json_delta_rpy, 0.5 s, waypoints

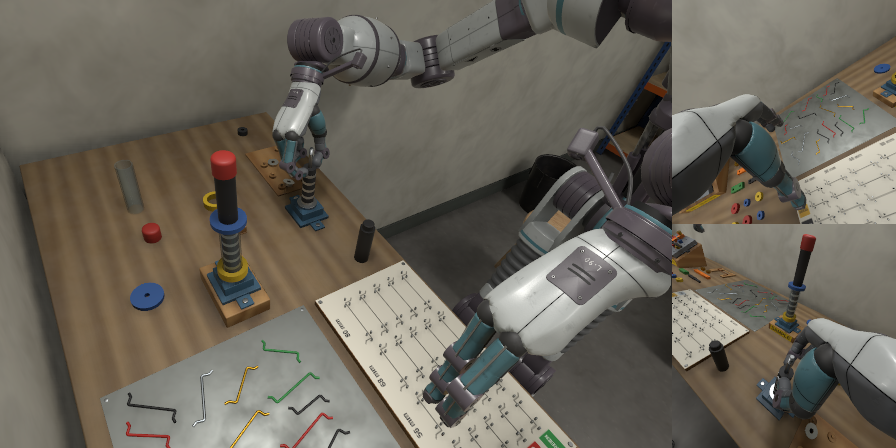R 490 -362 112, -12 32 -94, 94 34 0, 10, tips 24 35 134, 26 78 135, 9 55 84. L 584 143 256, 0 0 -100, -100 0 0, 119, tips 21 13 152, 30 -130 154, 6 -130 154. Base. Camera 874 216 644, -46 -56 -69, -83 55 11

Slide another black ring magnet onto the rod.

{"right": {"position": {"x": 0.0, "y": 0.0, "z": 0.2}, "grip": 0.14, "thumb": {"thumb_x": 0.0, "thumb_y": -5.2, "thumb_z": 0.2}, "index": {"index_x": -1.1, "index_y": 4.3, "index_z": 0.2}, "middle": {"middle_x": 0.0, "middle_y": 0.9, "middle_z": -0.1}}, "left": {"position": {"x": 0.1, "y": 0.2, "z": 0.1}}, "base": {"forward": 0.0, "left": -0.1, "turn_left": 0.0}}
